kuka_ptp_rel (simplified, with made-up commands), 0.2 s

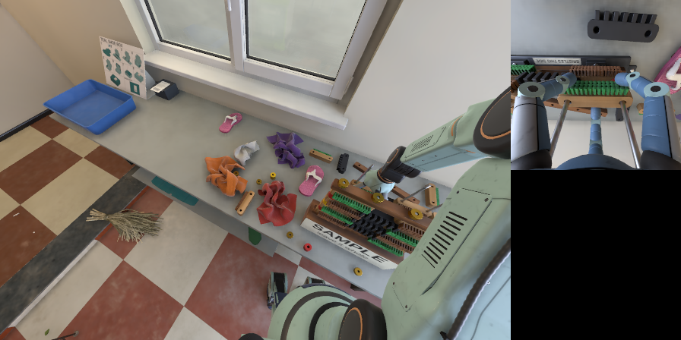R joints 22 32 113 6 19 -67, 433 -188 108, 13 -7 -99, 76 64 6, 67, tips 0 -41 146, 35 20 146, -36 21 147. Torso joints 277. Base. Camera 42 220 774, 54 8 -84, 14 -99 0

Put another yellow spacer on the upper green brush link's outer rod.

PTP_REL {A1 0.22, A2 -4.56, A3 0.08, A4 -0.98, A5 4.46, A6 0.87}
GRIP(66.7)
